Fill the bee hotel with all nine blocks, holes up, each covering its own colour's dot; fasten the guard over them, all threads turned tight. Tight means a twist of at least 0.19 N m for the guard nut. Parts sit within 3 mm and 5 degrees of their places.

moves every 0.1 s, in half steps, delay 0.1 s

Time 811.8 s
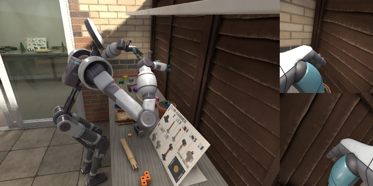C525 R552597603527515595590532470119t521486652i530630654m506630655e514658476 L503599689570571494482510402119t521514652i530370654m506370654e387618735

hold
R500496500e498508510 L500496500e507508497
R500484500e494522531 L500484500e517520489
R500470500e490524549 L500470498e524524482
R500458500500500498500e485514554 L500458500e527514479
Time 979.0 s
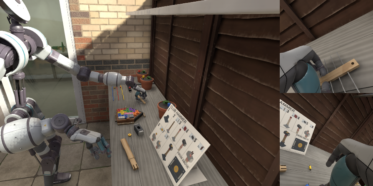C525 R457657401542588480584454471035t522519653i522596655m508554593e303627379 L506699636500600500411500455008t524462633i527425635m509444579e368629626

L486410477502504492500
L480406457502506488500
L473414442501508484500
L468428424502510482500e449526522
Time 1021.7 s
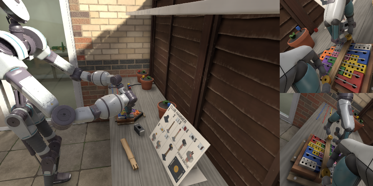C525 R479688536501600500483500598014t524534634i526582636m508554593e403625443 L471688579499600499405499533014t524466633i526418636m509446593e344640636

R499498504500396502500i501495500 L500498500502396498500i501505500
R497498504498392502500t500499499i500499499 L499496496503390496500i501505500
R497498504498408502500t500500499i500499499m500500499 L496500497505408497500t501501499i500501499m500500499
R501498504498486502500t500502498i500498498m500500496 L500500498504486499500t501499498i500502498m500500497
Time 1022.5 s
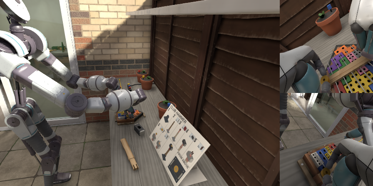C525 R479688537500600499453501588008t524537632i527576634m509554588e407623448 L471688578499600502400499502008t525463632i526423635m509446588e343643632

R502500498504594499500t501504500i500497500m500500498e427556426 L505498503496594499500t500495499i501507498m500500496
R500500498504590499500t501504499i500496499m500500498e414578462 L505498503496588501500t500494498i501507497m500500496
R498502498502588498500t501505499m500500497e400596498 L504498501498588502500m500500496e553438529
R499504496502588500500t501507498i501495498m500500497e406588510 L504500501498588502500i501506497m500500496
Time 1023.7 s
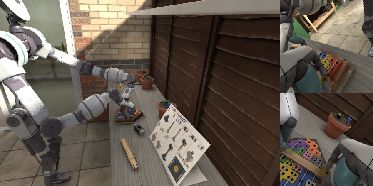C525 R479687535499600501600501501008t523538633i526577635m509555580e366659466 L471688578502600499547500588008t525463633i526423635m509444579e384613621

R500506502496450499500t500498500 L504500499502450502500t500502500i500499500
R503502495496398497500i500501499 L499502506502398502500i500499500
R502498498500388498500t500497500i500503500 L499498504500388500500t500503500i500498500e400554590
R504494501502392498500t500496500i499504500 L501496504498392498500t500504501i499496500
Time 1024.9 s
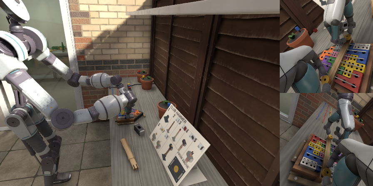C525 R479687536502600500481500598015t524534633i526583635m509554592e400630448 L471688579499600499405499531014t524466633i526418636m509446592e341650622

R499500504500388502500t500504500i501495500 L496500499503386496500i501505500
R497498504498384502500t500498500i501495500 L496498497503384496500t500502500i500501500
R497498504498432502500t500499499i500499499m500500499 L498500498504432499500t501500499i500502499m500500499
R502498502498518502500t500501499i500499499m500500497 L500500498504518499500t501498498i501504497m500500496
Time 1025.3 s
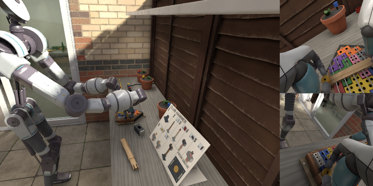C525 R479688537501600501418500557010t524535633i527577635m509554593e413618466 L471688579500600498410499457010t524464633i526422636m509446593e339659600

R503502495497586504500t500504499i500498499m500499496 L502500502504586501500t500495498i501506497
R501498494500612502500m500500496 L500498502502610500500m500500496
R503496496502612500500m500500496 L502496500500612500500t500495499i501506499m500500496
R501500494502606500500t501503499i500498499 L504498501498606500500m500500496
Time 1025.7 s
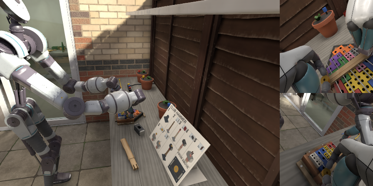C525 R479687537500600499461501592007t524537633i527576634m509554588e401630450 L471688579500600502401499510008t525463632i527423635m509446588e340651621

R501502496502600500500t501503499i501497499m500501498 L504500501496600501500i501507498m500500496
R501502496502598498500t501504499m500501498e419560455 L502500500496598501500t500494498m500500496
R501502496502598498500i501495499m500501497 L504500501496598501500m500500496
R499502496502600498500t501505499m500500497e422562494 L504500499497600504500m500500496
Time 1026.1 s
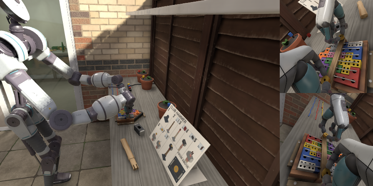C525 R479687536499600499530501595008t524538633i527576635m509555585e387641441 L471688578501600502431499573008t525463633i527424635m509445582e351638632

R499502496500598498500i501494498m500500497 L504500499497600504500
R496504497500600498500t501506498i501493497m500500497 L502500498497600504500m500499498
R496504497498604498500t501505498m500501497 L502500498500604502500
R496506499498610500500 L503500496500610502500
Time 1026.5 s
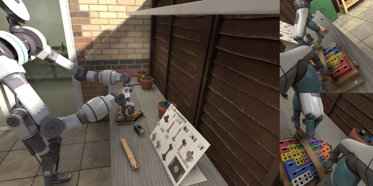C525 R479687535499600501585500553007t524538633i527577635m509555581e373653448 L471688578501600500494500600008t525463633i527424636m509445579e369627627

R496506499498616500500 L503500496500616502500
R496504501498608500500 L503498496501608504500
R496504501496568499500 L503498496501568504500
R498504502496526499500 L503498496502526502500
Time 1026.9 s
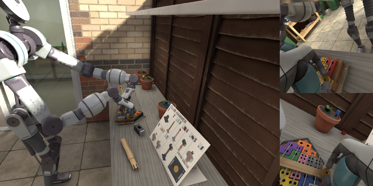C525 R479687535500600502598501481008t524538633i527577635m509556579e365659470 L471688578501600500564500577008t525463633i527424636m509444579e386615614

hold
hold
R500500500500500500500
hold
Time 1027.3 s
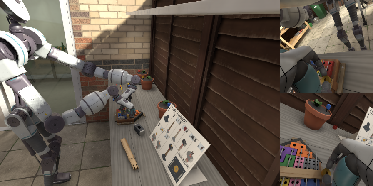C525 R479687535500600500597500477008t525538633i527576635m509556579e365659471 L471688578500600500567500574008t525462633i527423636m509444579e387614613

hold
hold
R500502502t500505499i500495498m500500499e505496493 L502500498t500496498i501506497
R500504502498492500500t500502499i500498499e511494478 L504500499500494500500t500499499i500502499
R500506502498454500500t500499500i501500500m500500501e518488432 L504502499500456500500t500501500i500499500
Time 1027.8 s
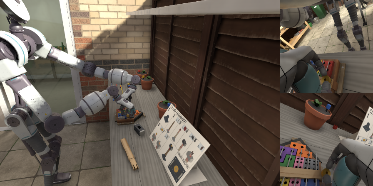C525 R479687535500600500597500477008t524538633i526576635m509556579e366659469 L471688578500600500567500574008t525462633i527423636m509444579e387614613

R502506500500412500500i500501500m500500501 L504504501500412500500
R502502498502390500500t500498500i500501500 L501506506500388500500t500502500i500498500
R502498500502388500500i500501500 L501500506498386498500
R504496501504392501500t500497500i500502500 L499498504496392497500t500503500i499497500
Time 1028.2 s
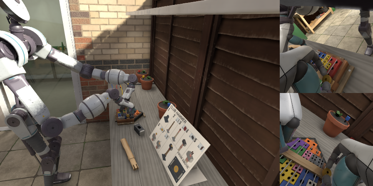C525 R479688535500600498593500536010t524536633i526578636m509556580e374652447 L472688578499600502514498599010t525464633i527421636m509444579e370627625

R504496501504398501500t500497500i500504499 L499500504496398497500t500503500i499496500
R504498499504402501500 L498500502496402497500t500502500m500500502e402566519
R504498501504404501500i499502500m500499506 L498500502499404496500m500501507e407572494
R504498503504406503500m500500507 L498502502499404496500m500500507
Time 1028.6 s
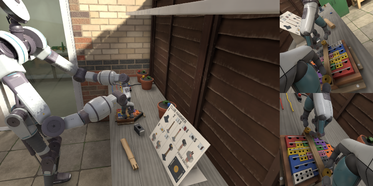C525 R479688536501600498547501588015t524533633i526582635m509556580e387640437 L472688578499600500446499584015t525467633i526418636m509445580e352639630

R501498504504404503500m500500507 L498500502501402496500m500500507
R501498504502402502500m500499508 L498500502501402496500t499500501i500501500m500500508e441560449
R499498504500398502500t500503500i501496500 L498500500501398496500t500497501i501504500
R499498506500394502500t500505500i501495500 L496502499500392498500t500495501i501506500
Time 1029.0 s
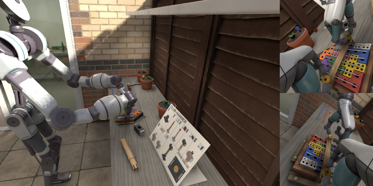C525 R479688536501600500481500598014t524533633i526582635m509554591e401629447 L471688579499600500405499531015t524467633i526418636m509445591e340651620

R499498506500388502500i501495500 L498498500502388498500t500496500i501506500
R497498505500384502500i500496500 L496498497504384499500t500501499i500501499
R499498504498432502500t500498500i500499500 L498500498504430499500t500500498i500501498m500500499
R502500502498518502500t500500499i500498499m500500498 L500502498504518499500t501497498i501503498m500501496
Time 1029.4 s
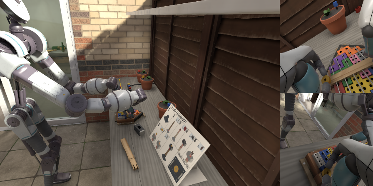C525 R479687537501600502418500558008t525537633i526577635m509554593e413617465 L471688579499600498410499457010t524464633i526422635m509445592e339659597

R501502496498586502500t500503499i501497499m500500496 L501502504504586499500t501494498i501506498
R501500494500610502500i500497499 L501498504502610498500t500495499m500500496
R503498496502612500500i500497499m500500496 L502498502498610500500t499495499m500500496
R503500496502606500500m500500497 L504498503498606502500t499494499i501506498m500500496
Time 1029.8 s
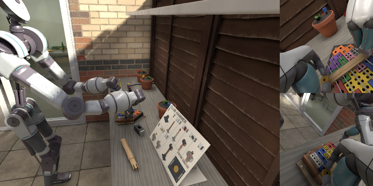C525 R479687536500600499461501592008t524537633i527576635m509554589e402629449 L471688579500600502401500510008t525463633i527423635m509446588e340652619

R503502496502600500500t501503499i501497499m500500497e418562439 L504500503496602501500m500500496
R501502496502598498500i501496499m500500497e407578475 L504500503496600501500i501507497m500500496
R499502494502600498500t501504499i501495499e405580493 L504500503496598501500
R499502494502600498500t501505498m500501497 L504500501498598502500m500500497
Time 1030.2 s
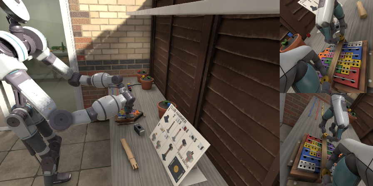C525 R479687536499600499530501595007t524537633i527576635m509554585e386642442 L471688578500600501432499573008t525463633i527424635m509446582e351640631

R499504496500598498500i501494498m500501497 L504500501498598502500
R499504496498600498500t501505498i501493497m500501497e425560548 L506500501499600504500m500499498
R496504497498604500500m500500497 L504500499499604504500
R496506497498610500500t500504499i500495498m500500499 L504498499500610502500t499496499i501505498
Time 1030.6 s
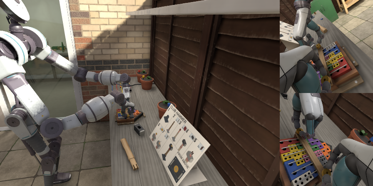C525 R479687535499600500585500553008t525538633i527577635m509555581e371654450 L471688578501600501494499600008t525462633i526423635m509445580e369628626

R496506497498614500500t500501500i500498500m500500501 L502500498500616502500t499499500i500502500
R496506499498598500500t500499500i500501500m500500502 L502498498501596504500t500501500i500500499m500501501
R498504500496518497500 L502500498501518504500i500499499
R500502500496436497500t500498500i500501500 L502500500502436502500t500502500
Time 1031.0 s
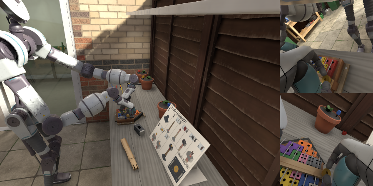C525 R479687535499600502599501487009t525537633i527577635m509555582e364660468 L472688577501600500559500581008t525462633i526422635m509445580e384617615

R503498496498394498500i500501500 L499502506502394500500t500502500i500498500
R502494500500388498500t500496501i500504500 L499496504500388498500t500504500i499497500
R504494501502392498500t500496500i500504500 L501498504496390497500t500504500i499496500
R504498501504394501500t500499500 L500502502496394497500t500502500m500500505
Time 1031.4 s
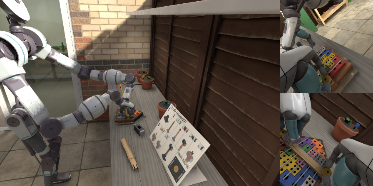C525 R479688535501600498584500555014t525534633i527581635m509555582e374652446 L472688578500600502493498600013t525466633i526419635m509446580e364631628

R504498501504398503500m500499505 L500502500496398497500m500500507e401574507
R504498503504400503500i499500500m500500507 L498500500498400498500t499499500m500500508e407576483
R502498502502400502500m500500507 L496502501498400498500m500500507
R501496504502400502500m500500506 L498498502501398496500m500500505e429562459
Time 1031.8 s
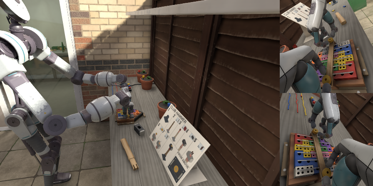C525 R479688536501600499528501596015t525534633i526583636m509555588e390639442 L472688579498600500429499571015t524467633i526417635m509446588e347645627

R503496505502398502500t499501500i500498500 L498498500501396496500t500499500i500501500m500499504
R501498506502394502500t500505500i501495500m500500503 L496500497501394496500t500496500i501505500
R499500506500388502500i501494500 L496502499503390496500m500500501
R497498505500384502500i501495500 L498500498502386498500t500496500i501505500
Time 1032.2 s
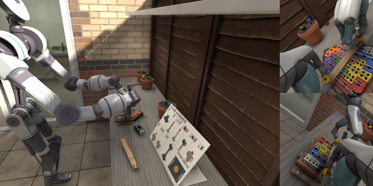C525 R479688536501600500457500590010t524536633i526579636m509555593e405627455 L471688579499600499400499506011t524464633i526420635m509445593e338656611

R497496505500392502500t500498499i500499499 L496498497502392498500i500504500
R499498504500466502500t499500499i500497498m500500498 L498498498504464499500t501501500i500501500m500500499
R502500502498550502500m500499496 L502502498506550499500t501500499i500501499m500500497
R501502494498602502500t500503499i500497499 L501502504504602501500i500502498m500501496
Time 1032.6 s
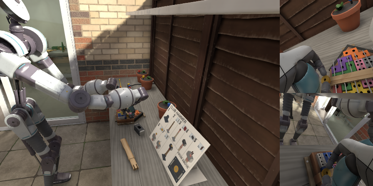C525 R479688537500600501422500562009t524537633i526577635m509555592e410621463 L471688579500600499408500462009t525464633i526423635m509446593e338659600

R503498495500612502500m500500496 L502498502500612500500t500497499i501503499m500500496
R503500495502610500500m500500496 L504498503498610500500i501504499m500500496
R503500495502606498500t501503499i501496499 L504500501498606502500m500500496
R501500496502604498500t501504499i501495498m500500497e415566444 L502500498496602501500m500500497
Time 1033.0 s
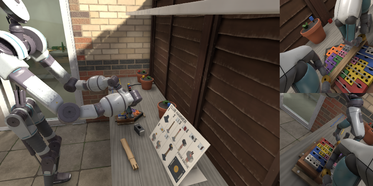C525 R479688536500600499486501599007t524537632i526576635m509554587e395635445 L471688579500600502407499536008t525463632i527423635m509446587e342648623

R501500494502600498500i501494498m500500497 L502500498496600501500
R499502496502598498500t501505499m500500496e419562488 L502500498496600501500i500503499
R499502496502598498500i501493497 L502500500497600504500
R499502496502600498500m500501497 L500502498497600504500
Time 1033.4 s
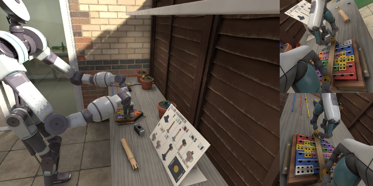C525 R479687536499600499554501584007t524538633i526577635m509554582e380647442 L472688578501600501452499588008t525463632i527423635m509446585e357636629

R497504495500602498500 L500502498499602504500
R496504497498608500500m500501498 L498502498500608502500
R494504499498612500500m500501498 L498500498500614502500t500498500
R494504499496616499500 L498500498501616504500t500497500i501505499m500499498
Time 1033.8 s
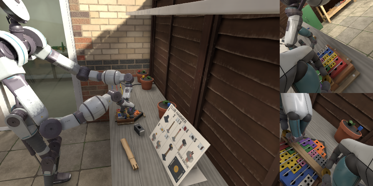C525 R479687535499600501596501527007t525538633i526577635m509555580e367658458 L472688578502600500523500597007t525462632i526423635m509446585e376623620

R496504501496590499500 L500498498501588504500t500496499i501506498m500499497
R496504501496546499500 L500498500502546502500t500495499
L500500502t500494498i501507497m500500497
hold
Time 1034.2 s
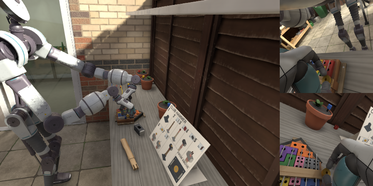C525 R479687535500600501597500477008t525538633i526576635m509556579e363660473 L471688577501600500567500574007t524462633i526423635m509445582e386615612

Lm500499498
R498504502t500502499i501497499 L502500500t500497499i500503499m500499500
R499504504t500499500i500499500e506498489 Lt500501500i500501500m500500501
R499504504500472500500i500501500e514492452 L502502498500472500500i500499500e483510523
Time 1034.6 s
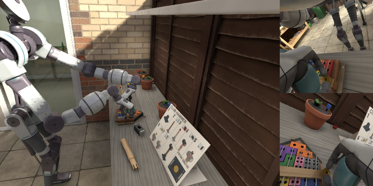C525 R479687535500600500597500477008t525538633i527577635m509556579e364660472 L471688577500600500567500574008t524462633i526423636m509444580e387615612

R502504502500428500500 L504502501500426500500m500501501
R504500501500396500500t500498500i500501500 L501502504500394500500t500502500i500498500
R502498500502386500500t500498500i500502500 L499502504498386500500t500502500i500498500
R504496501504390499500t500495501i499504500 L499500504496390497500t500504501i499496500
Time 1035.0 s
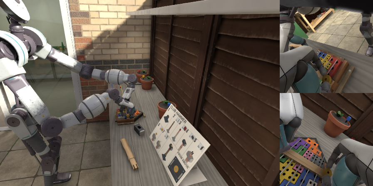C525 R479688536500600498593501537011t525536633i526579635m509556579e371655452 L472688578499600502512498599010t524464633i526421636m509445581e372626624

R504496499504396501500t500497500 L502500502497396495500t500503500m500500501
R504498501504400501500t500499500m500499503 L500502502497400495500t500501500m500501506
R504498503504400503500m500498508 L498500500496402497500i500499500m500500507e404580489
R504500503504402503500m500498509 L498500502498402498500m500500507e410584461
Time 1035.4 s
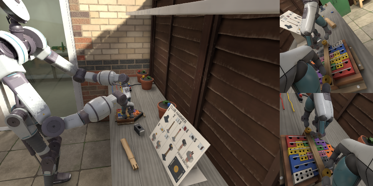C525 R479688536501600498545501589014t525533633i526582635m509555582e385642439 L472688579499600501444499583014t524466633i526418636m509446587e353639629

R502498502504400503500m500500509 L496504499498400498500m500500505
R501496504502398500500m500501506 L500498502501398496500m500500504e433562446
R501496506502396502500t499503500i500497500m500501504 L496500499501396496500t500497501i500504500
R499500506500392502500t500505500i501495500 L496502497502392498500t500495501i500505500
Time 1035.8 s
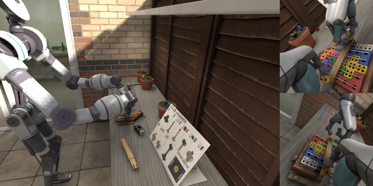C525 R479688536501600500476501597013t524534633i526582635m509555592e400631447 L472688579499600499404499527013t524465633i526418636m509446592e340652618

R499498506500388502500i501495500 L496502499502386498500t500496500i501505500
R497498505500384502500t500503500i501496500 L498500498502384498500t500502499i500501499
R497498505498416502500t500499499i500499499 L497500495504416499500t501499498i500501498m500500499
R499500504498500502500t500501499i500498499m500500497 L501502496506500499500i500502499m500500497
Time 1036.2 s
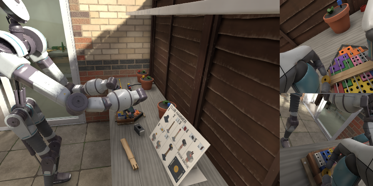C525 R479687537501600501418500557008t525537633i527577635m509555592e413618466 L471688578500600498410499456010t524464633i526422635m509446592e338660594

R502502500498574502500i500499499m500499496 L502502502504574499500t501497499i501503499m500501496
R501500494500608502500t500503499i500497499m500500496 L501500504502608500500m500500496
R503498496502612500500m500500496 L502496502500612500500t500497500i500502500m500500496
R503500496502610500500 L504498501498610500500t500497499i500504499m500500496
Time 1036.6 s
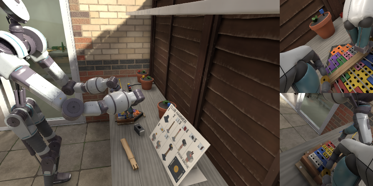C525 R479688537500600499466501594008t524537633i527576634m509555587e402629451 L471688578500600502401499516008t525463632i527423635m509446587e339654614

R503500496502606500500t501504499m500500497 L504500501496606501500t500496499m500500496
R501502496502602498500t501505499i501496499m500500497e412570460 L504500501495602503500t500495499i501505498m500500497
R501502496502598498500m500500497e409574486 L504500501495600503500m500499497
R499502496502598498500t501506498i501495498m500501497 L504500499496598501500t499494499i501506498m500499497
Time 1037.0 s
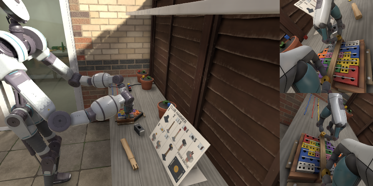C525 R479687536499600499537501593007t524538633i527576635m509555583e386642442 L471688578500600502437499577008t525463633i526423635m509445583e350642628

R498502498500598498500t501506498i501494498m500501497 L504500499496598501500t499494498m500499497
R496504497500600498500m500501497e426562544 L503500496498600502500
R496504499500604498500 L503502496499606504500
R496504499498610500500t501504498i501495498 L503500496499610504500t499496499i501505498m500500499
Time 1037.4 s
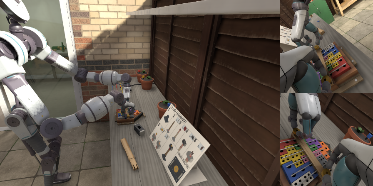C525 R479687535499600501588500547008t524538633i527576635m509556580e372654450 L472688578501600501502499600008t525462632i526423636m509444580e368629625

R496506501498614500500t500501499i500498499m500500501 L503500496500614502500t500499500i500502500m499500500
R496504501498602500500t500499500i499500500 L503500496500602502500t500501500i500499500m500500501
R498504502496526499500i500501500 L502500498502528502500m500500501e532472482
R500502500496444497500t500498500i500501500 L502500500502444502500t500501500i500499500
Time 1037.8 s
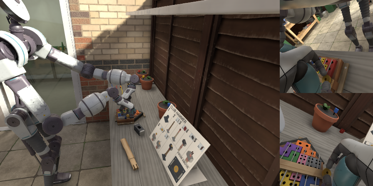C525 R479688536499600501600501491009t524537633i526578635m509556581e364660468 L472688577501600500556500583009t525463633i526422636m509444580e384618615

R502498498496396497500t500498500i500501500 L497502504502396502500t500502500i500499500
R502494500500388498500t500497500i500503500 L500498502498386500500t500504500i500497500
R504494501502390498500t500497500i500503499 L502498502498390498500t500504501i499496500
R504498501504394501500i500504500m500499503 L499502504498394498500t500502500m500501504
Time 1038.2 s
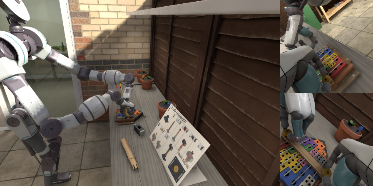C525 R479688536501600498580500561014t524534633i527580635m509556581e374652447 L472688578499600501485498599014t525467633i526419636m509444580e365631627

R504498503504398503500i499502500m500499506 L500500500496398497500t499500500m500501507e400572509
R504496503504400503500t500501500m500500507 L498500500497400495500m500501509e404584470
R502498502504400501500m500500507 L496502499499400496500i500500499m500500507
R502498502502400500500m500499506 L496502499501400496500m500500505e427570449
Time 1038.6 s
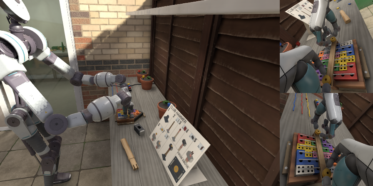C525 R479688536501600499521501598015t524534633i526582635m509555589e389639441 L472688579499600500424499565014t524467633i526417636m509446590e347646625

R501498504502398502500i500499500 L498498502501398496500t500499501i500502500m500500503
R501498506500394502500t500504500i500496500 L496502499500394498500t500496500i501505500
R499498506500388502500i500496500 L498500500502390498500t500495500
R499498506500384502500t500504500i500496500 L498498498502386498500i501505500
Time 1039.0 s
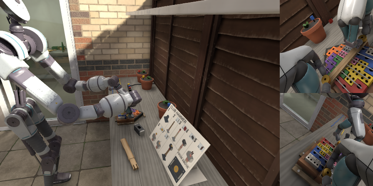C525 R479688536501600500450501586010t524536633i526579635m509554592e405627454 L471688579499600499400499498009t524464633i526422635m509446593e338657608

R497498505500388502500i500496500 L497498495504388499500t500502500i499500500
R499496504498456502500t500499500i500499500 L499500496504456499500t501500499i500501499m500500499
R502498502498544502500t500501499i500499499m500500498 L501502496504544499500i500502499m500500497
R501502496497600504500t501503499i501497499m500500496 L501502504504598499500t500497499i500504499m500501496
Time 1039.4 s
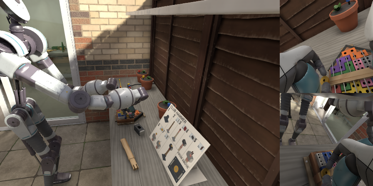C525 R479688537501600500426500567008t524537633i526577635m509554592e410621463 L471688579499600500405499468009t525464633i526423635m509446591e337660597

R501498496500612502500 L502498502502612500500m500500496
R503498496502610500500m500500496 L502498500498610500500t500496500i501504499m500500496
R503500496502606498500t501504499i500497499m500500497 L504500501496606501500t500496499m500500496
R501502496502604498500t500505499i500496499m500500496e415564444 L502502500496604501500i501505498m500500496
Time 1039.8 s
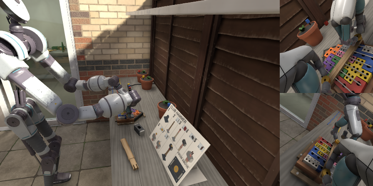C525 R479688536499600498494502600007t524538633i527576635m509554587e396634446 L471688578500600502410499543008t525463633i527424635m509446586e342650620

R501502496502600498500i500495498m500500496 L502502500498602502500t500495498
R501502496502600498500t501506498i501494498e419562486 L502500500497600504500m500499497e576442519
R499502496502598498500i501493497m500501497 L504500499497598504500t500494498i501506497m500499497
R498502498500598498500m500501497 L503502496497598504500
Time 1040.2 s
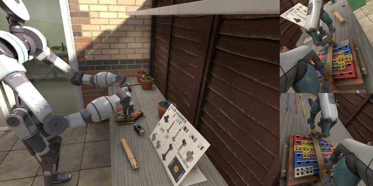C525 R479687536499600500560501580007t524538633i526577635m509554582e381646442 L472688578500600501458499591008t525463632i527423635m509445582e356638627

R498504498500602498500m500501497 L502500498498602502500i501507497m500499497
R496504499498608498500 L502500498500608502500
R496504499498612500500 L501500496499614504500
R496504501498616500500 L501500496501616504500
